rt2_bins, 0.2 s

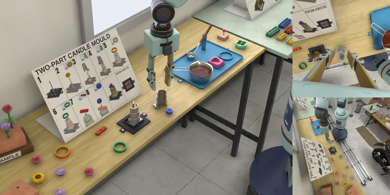R 724 111 128, 0 0 -100, -87 -50 0, 56. Camera 658 1598 1253, 6 -77 -63, -100 -8 0

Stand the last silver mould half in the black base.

0 128 128 128 129 128 128 173
